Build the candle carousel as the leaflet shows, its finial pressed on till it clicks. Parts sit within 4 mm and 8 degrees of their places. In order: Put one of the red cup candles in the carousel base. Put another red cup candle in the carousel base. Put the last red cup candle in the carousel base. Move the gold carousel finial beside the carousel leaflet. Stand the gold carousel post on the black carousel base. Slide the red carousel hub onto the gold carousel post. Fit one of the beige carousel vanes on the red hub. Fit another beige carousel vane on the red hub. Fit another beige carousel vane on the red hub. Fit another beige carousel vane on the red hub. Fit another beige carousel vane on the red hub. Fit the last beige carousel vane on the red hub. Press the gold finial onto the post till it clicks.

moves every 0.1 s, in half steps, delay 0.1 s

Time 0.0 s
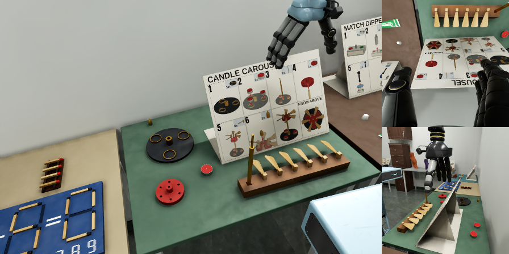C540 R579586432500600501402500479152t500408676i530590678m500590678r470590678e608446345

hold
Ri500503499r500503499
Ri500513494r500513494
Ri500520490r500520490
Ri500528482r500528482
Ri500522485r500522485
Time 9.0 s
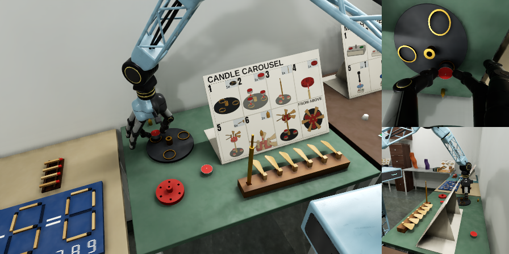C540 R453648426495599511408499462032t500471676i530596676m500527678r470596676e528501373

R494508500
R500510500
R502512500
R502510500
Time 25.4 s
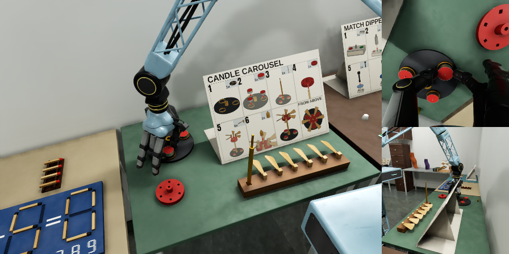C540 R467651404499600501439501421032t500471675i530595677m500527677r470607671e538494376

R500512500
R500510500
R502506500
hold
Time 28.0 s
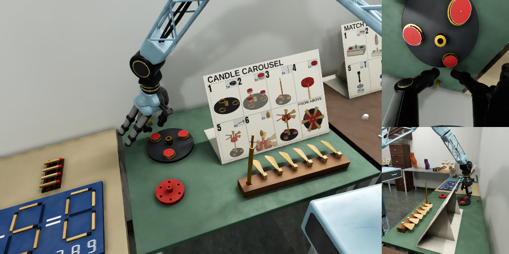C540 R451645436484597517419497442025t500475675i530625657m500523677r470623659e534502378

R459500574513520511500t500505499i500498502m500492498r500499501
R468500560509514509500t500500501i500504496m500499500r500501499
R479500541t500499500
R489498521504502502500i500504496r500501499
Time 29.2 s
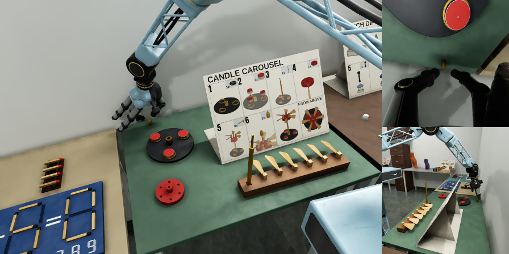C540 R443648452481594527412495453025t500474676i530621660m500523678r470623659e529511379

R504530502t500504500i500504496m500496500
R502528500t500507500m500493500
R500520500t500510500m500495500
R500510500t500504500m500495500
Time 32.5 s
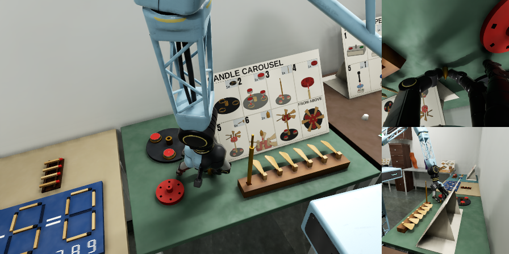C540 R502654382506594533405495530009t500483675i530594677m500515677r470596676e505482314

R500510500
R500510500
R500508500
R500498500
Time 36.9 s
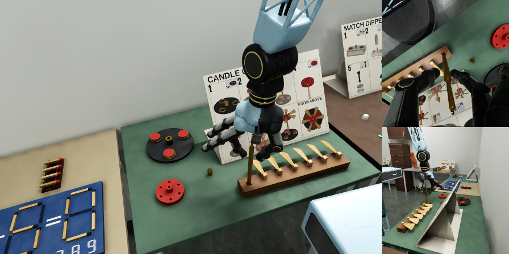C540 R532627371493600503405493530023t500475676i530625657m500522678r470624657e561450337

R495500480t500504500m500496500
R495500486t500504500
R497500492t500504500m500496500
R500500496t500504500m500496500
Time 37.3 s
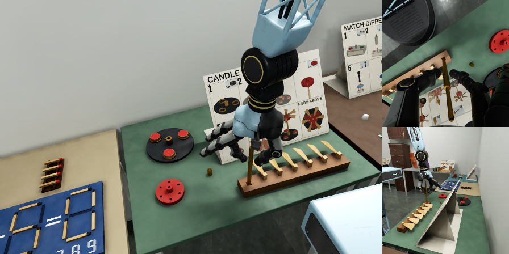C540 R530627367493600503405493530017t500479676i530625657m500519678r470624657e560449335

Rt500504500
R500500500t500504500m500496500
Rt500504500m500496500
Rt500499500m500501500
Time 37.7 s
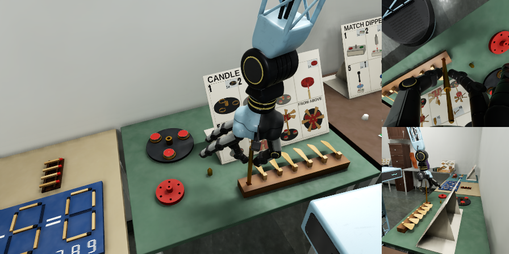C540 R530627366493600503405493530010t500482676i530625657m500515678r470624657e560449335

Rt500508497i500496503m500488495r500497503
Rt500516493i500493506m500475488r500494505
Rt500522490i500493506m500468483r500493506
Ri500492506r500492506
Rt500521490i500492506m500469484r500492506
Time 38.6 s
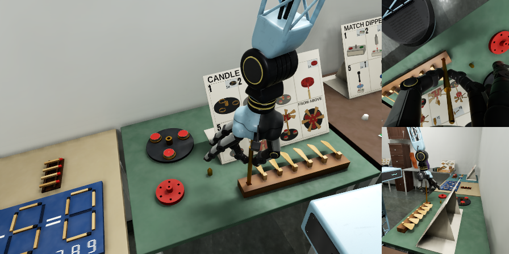C540 R530627366493600503405493530005t500485675i530610668m500513677r470611668e560449335

R500472500i500492505r500492505
R502460500i500492504r500492505
R496452504i500494503r500493504
R485450513
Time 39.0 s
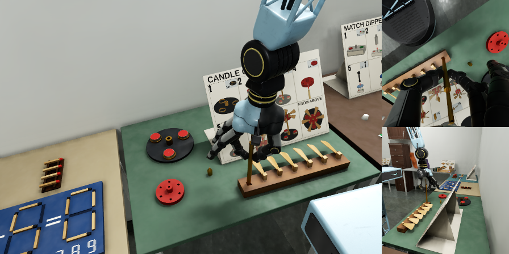C540 R531621366493600503405493530005t500485675i530599674m500513677r470600674e565445328

R468454530i500496502
R447460549
R426472566
R409488579
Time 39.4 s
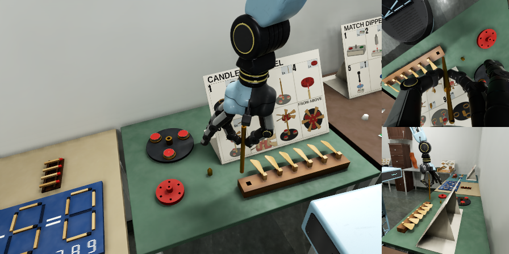C540 R524612372493600503405492530005t500485675i530596676m500513677r470597676e566444325

R399504586
R396514588
R396518588e431556552
R398518588e433560550
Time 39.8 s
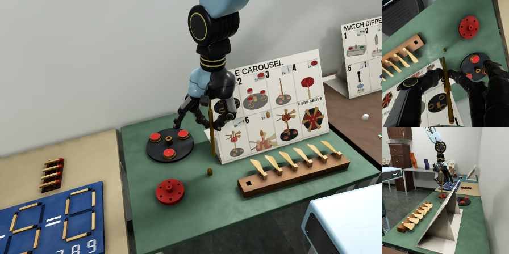C540 R503612391494600502405494530005t500485675i530595676m500513677r470597676e554452335

R403516582e441558548
R413512577e451554543
R428506564e460546534
R443500553e470536524
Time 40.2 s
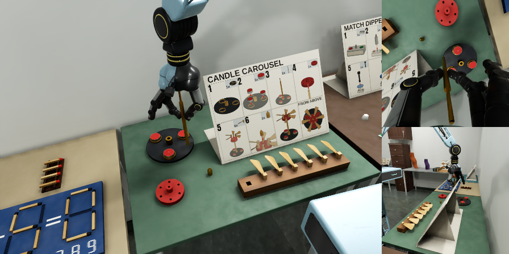C540 R480616411494600502405494530005t500485675i530595676m500513677r470597676e538467348

R460496538e481526517
R474498524e489516511
R487500511e494508506
R496502504e498502502
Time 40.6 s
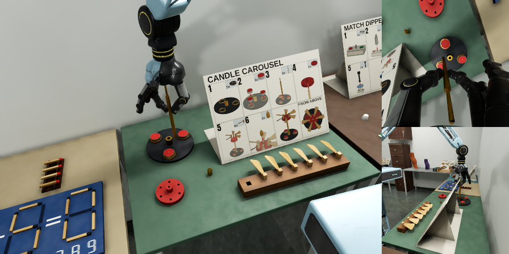C540 R473616417494600502405493530005t500485675i530595677m500513677r470597676e535471350

R500502500
R500500500500500502500
hold
hold
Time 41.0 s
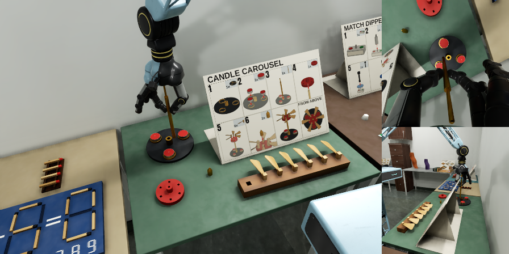C540 R472616418493600503405493530005t500485675i530595677m500513677r470597676e535472351

hold
R500498500
R496498502
R490498503
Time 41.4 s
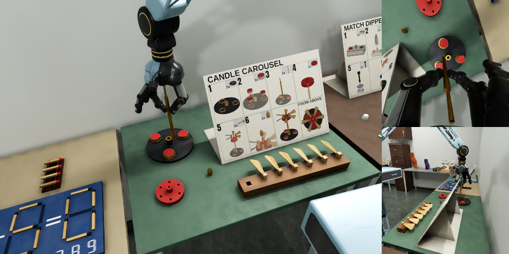C540 R471616418493600503405492530005t500485675i530595677m500513677r470597676e535472351

R488500503
R490500503
R492498503
R490498503
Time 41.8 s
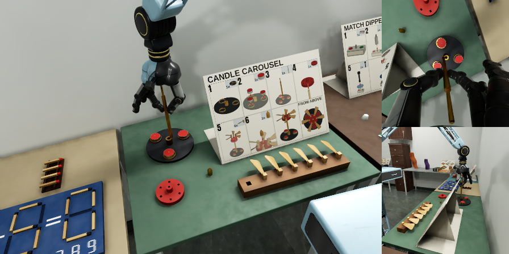C540 R469616419493600502405492530005t500485675i530595677m500513677r470597676e534473351

R490500503
R490500503
R492502503
R496506502
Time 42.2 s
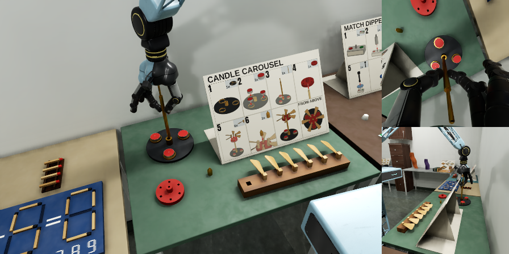C540 R467617420493600502405492530005t500485675i530595677m500513677r470597676e532475352

R498508500
R500510500
R500510500
R502510500
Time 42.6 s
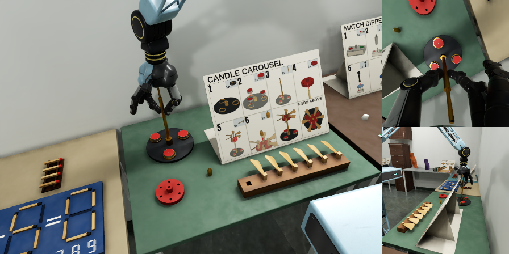C540 R466619420493600503405492530005t500485675i530595677m500513677r470597676e531476353

R502508500
R500508500
R500508500
R500508498
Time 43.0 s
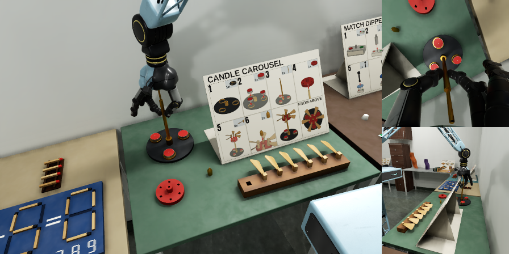C540 R466621420493600502405492530005t500485675i530595677m500513677r470597676e531477354

R502508498
R500508500
R500508500
R500508500
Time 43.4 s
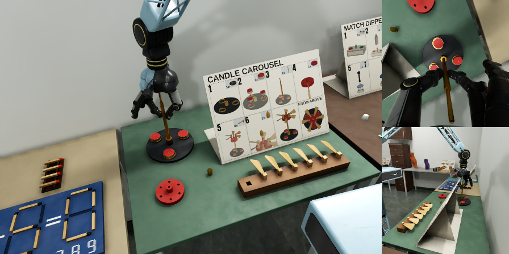C540 R466623420493600503405492530005t500485675i530595677m500513677r470597676e530478354

R500510500
R500508500
hold
hold
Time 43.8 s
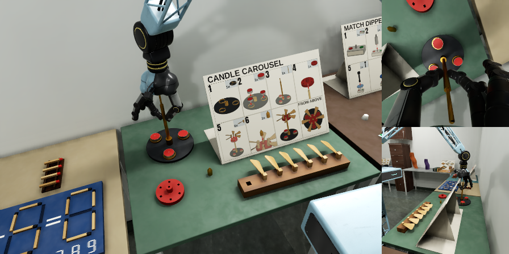C540 R466625420493600503405492530005t500485675i530595677m500513677r470597676e530479355

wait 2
Rt500512495m500482492
Rt500501500m500498500
Rt500499500m500501500
hold
R502498500t500499499m500500499
Rm500500499
Rt500496499m500503499
Rt500493500i500515492m500507500r500513492
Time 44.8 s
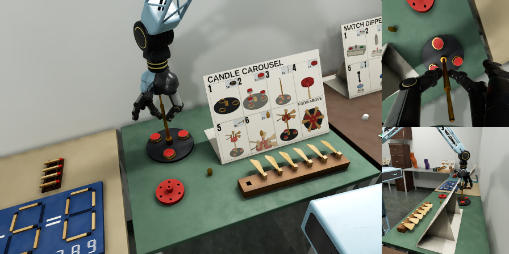C540 R467625420493600503405492530010t500482675i530595677m500516677r470597676e530479355

R498500498i500520488m500507501r500517490
R497502488i500521487m500505501r500516490
R494502474t500497501i500516489m500503501r500516489
R489502455t500496500i500512491m500503500r500512490
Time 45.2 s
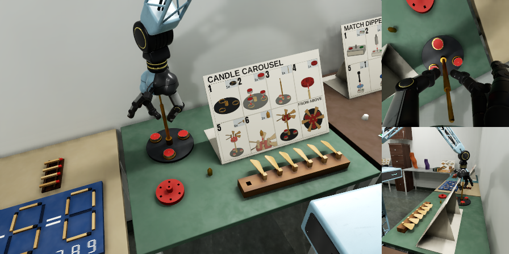C540 R466625418493600503405492530023t500476675i530614665m500522678r470613666e529478353

R488504441r500509492
R497514424t500497500i500503497m500502500
R508526408i500502498r500505496
R516536403500500498500r500505496e481486455
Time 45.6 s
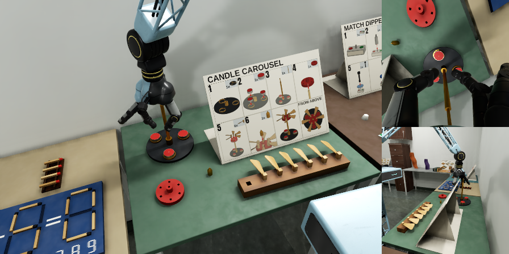C540 R464627407493600503405492530029t500473675i530623658m500525678r470619662e528476348

R518540403498500496500i500504496
R518540403498500496500r500504496
R520540405r500502498
R518538409500500498500
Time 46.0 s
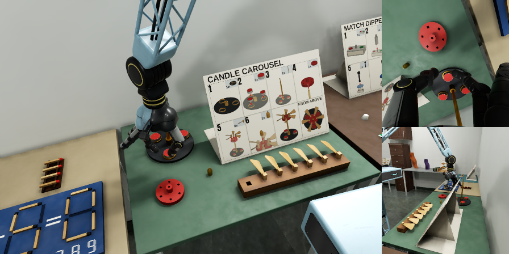C540 R468636383494600502405494530029t500472675i530622659m500525678r470624658e523473337

R515534417
R510526440
R506518464
R503508486
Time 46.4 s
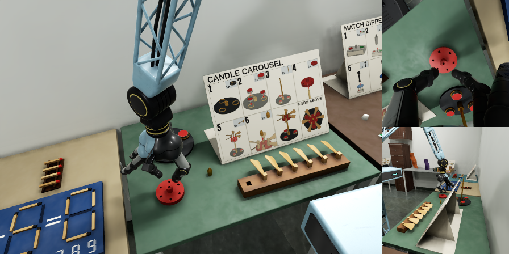C540 R470643368495600503405494530029t500472675i530622659m500525678r470625657e520474332

hold
hold
R500500500
R500502500
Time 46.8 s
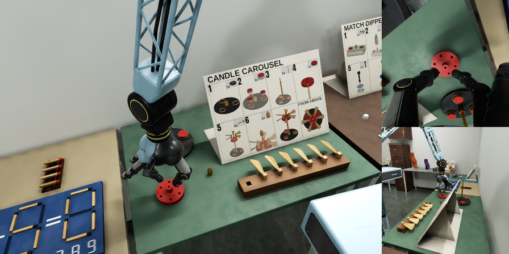C540 R471644367495600502405495530029t500472675i530622659m500525678r470625657e519474332

R500510500
R498518502
R498524502
R498526502t500501500i500503498m500498500
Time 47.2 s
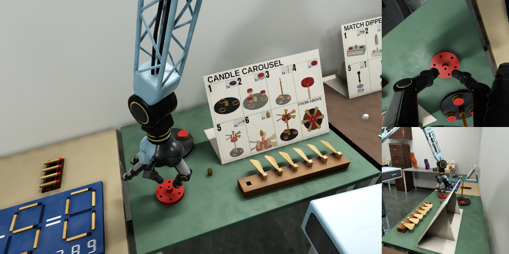C540 R470646367495600502405495530029t500472675i530622659m500525678r470625657e518476333

R498526500t500505500m500495500
R498520500t500508500m500492500
R500514500t500510500m500495500
R502508500t500504500m500495500
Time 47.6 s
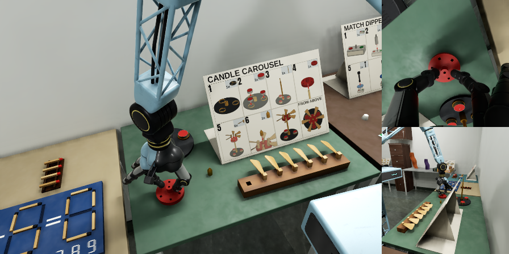C540 R470651367495600502405495530019t500477676i530624657m500520678r470625657e515480335

Rt500499500m500499500
Rt500505497i500497503m500487495r500496503
Rt500513495i500493506m500477490r500493506
Rt500518492m500472486r500493506
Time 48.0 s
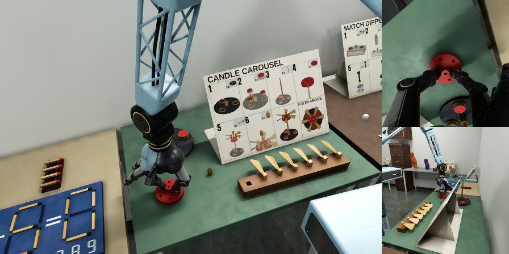C540 R470652367495600502405495530015t500479675i530624658m500517678r470623658e515480335

R500496500i500492506m500474488r500492506
R500484500t500518493i500492506m500474488r500492506
R498468504i500492506r500492506
R485446517i500492505r500492505
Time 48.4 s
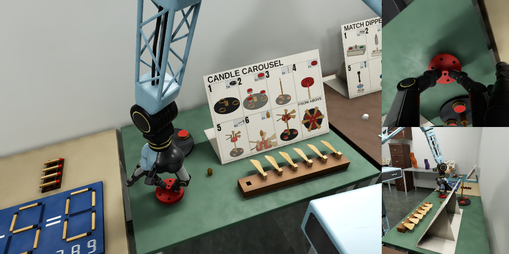C540 R470651367495600502405495530013t500480675i530615664m500516677r470615665e516479335

R470426534t500517493i500492505r500492505
R459410550500498500500i500492505r500492505e525470488
R454404563500496500500i500492505r500492505
R452402569500488498500i500492504r500492504
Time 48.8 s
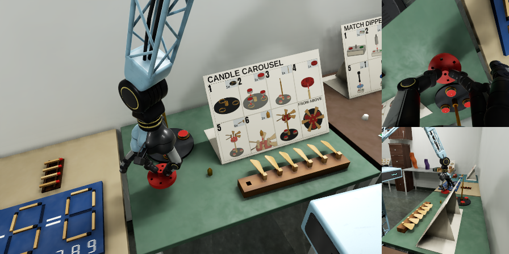C540 R463633375495600502405494529013t500480675i530605672m500516677r470604672e522471332

R453402575500480498500
R457404580500476500500
R463406582500474500500i500496502r500496501
R469410588500474500500
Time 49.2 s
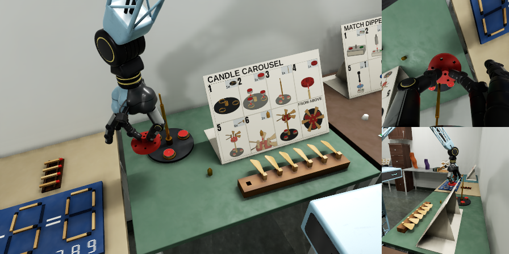C540 R454615389495600502402495517013t500480675i530598675m500516677r470597675e526469336

R474414593500474500500
R488420601500474500500
R504430604500476502500e515518547
R524452600500480502500
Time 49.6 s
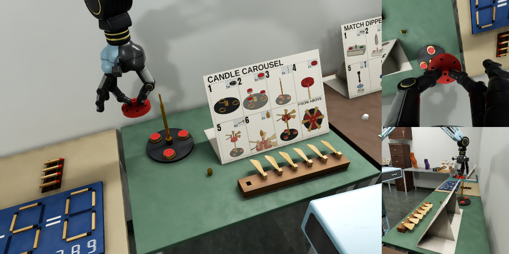C540 R449596409496600501400496497013t500480675i530595677m500516677r470594676e530471345

R535474584500486500500
R534494558500492500500
R524506530
R511506509
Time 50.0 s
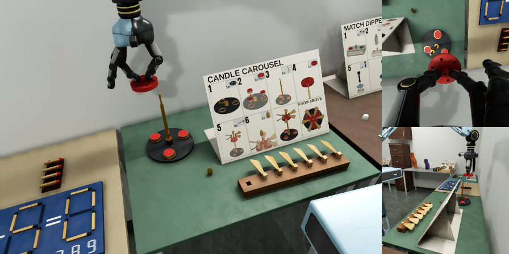C540 R456589428495600500401495485013t500480675i530595677m500516677r470594676e535474354

hold
R502500500
hold
hold
R502498498
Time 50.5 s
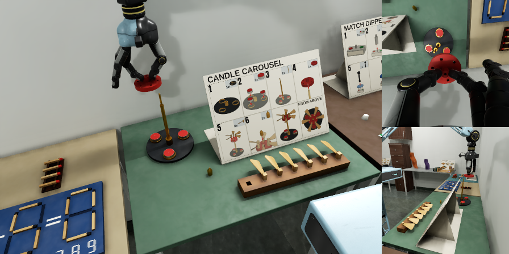C540 R457590429495600500401495485013t500480675i530595677m500516677r470594676e535474354

R511500491
R521500481
R532500470
R536502464
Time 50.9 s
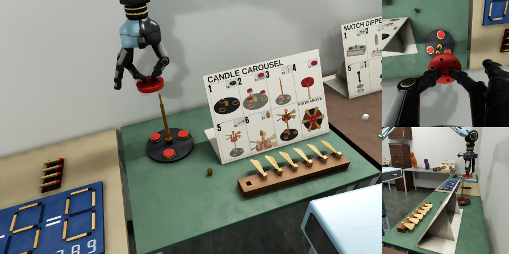C540 R461590425495600500401495485013t500480675i530595677m500516677r470594676e538470351

R532506468
R523510477
R513508489
hold
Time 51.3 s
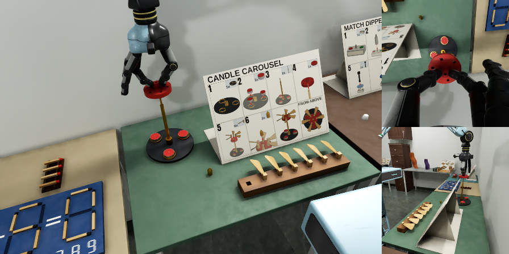C540 R466592420495600500401495485013t500480675i530595677m500516677r470594676e541466349

hold
hold
R502500500
R502504500
R502508500
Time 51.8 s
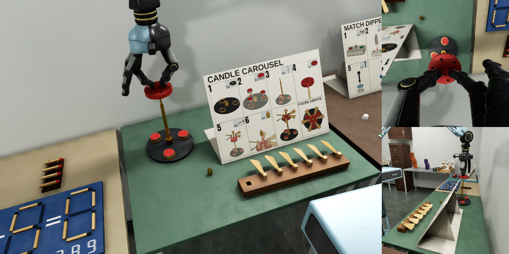C540 R466592420495600500401495485013t500480675i530595677m500516677r470594676e541466349

R500512500
R500510500
R500510498
R500510498
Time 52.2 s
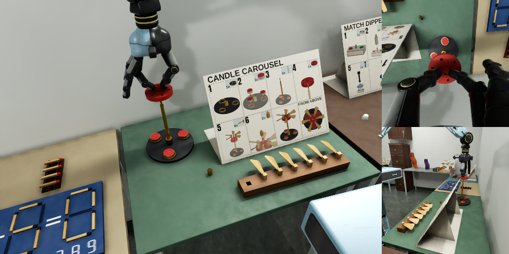C540 R466595419495600500401495485013t500480675i530595677m500516677r470594676e540467349

R500510500
R502510500502502502500
R502510500
R500508500
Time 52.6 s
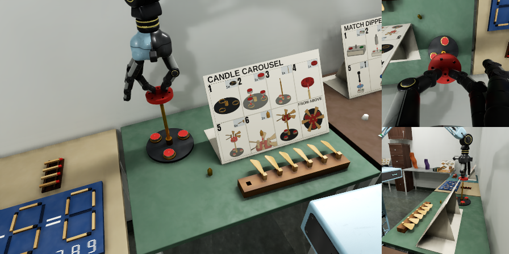C540 R466597419494600501401495486013t500480675i530595677m500516677r470594676e540468350

R500510500
R500510500
R502508498
R502510500
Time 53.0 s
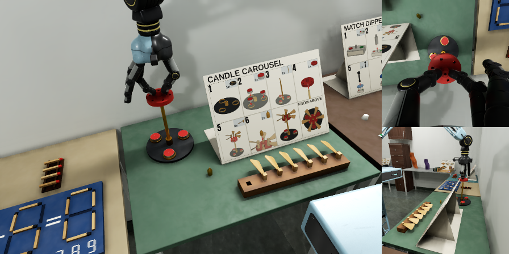C540 R466599419494600501401495486013t500480675i530595677m500516677r470594676e540468350

R500510500
R500510500
R500508500
R502508500
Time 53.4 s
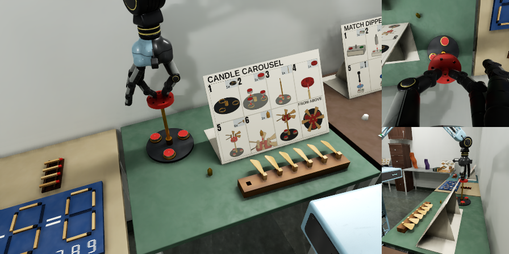C540 R466601419495600501401495486013t500480675i530595677m500516677r470594676e539469351

R500510500
R500510500
R500510500
R502510500
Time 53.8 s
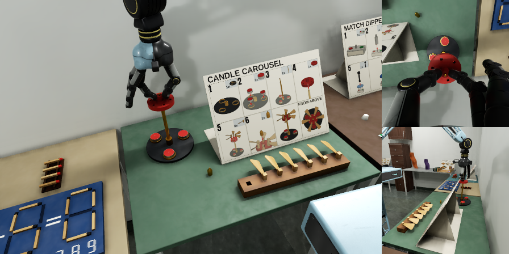C540 R466604420494600501401495486013t500480675i530595677m500516677r470594676e538470352

hold
R500502500
hold
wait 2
R502498498500492500500
